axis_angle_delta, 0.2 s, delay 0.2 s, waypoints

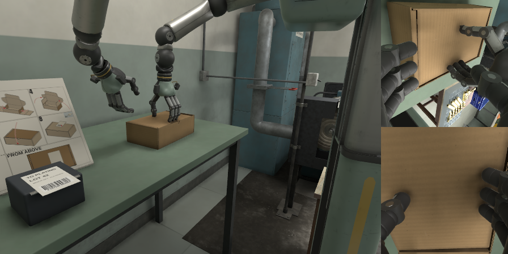R 560 -136 101, 5 -1 -100, -99 14 -5, 79, tips 0 -49 145, 23 48 146, 0 48 146, -23 48 146. L 619 1 181, -11 -70 -71, -9 -70 71, 60, tips 0 39 145, 23 -38 147, 0 -39 146, -23 -38 146. Base. Camera 75 722 336, 37 -89 -28, -92 -39 2

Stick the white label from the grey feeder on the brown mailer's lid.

right position: 0.2 -0.5 4.8; rotation: -0.05 -0.10 0.99 6.9; gripper: 5.7; thumb: 0.0 1.2 0.0; index: 0.0 -1.3 0.0; middle: 0.0 -1.3 0.0; ring: 0.0 -1.3 0.0
left position: -3.9 8.6 -0.9; rotation: 0.30 -0.06 0.95 17.6; gripper: 3.9; thumb: 0.0 -1.2 0.0; index: 0.0 1.2 0.0; middle: 0.0 1.2 0.0; ring: 0.0 1.2 0.0
base: 0.0 0.0 0.0
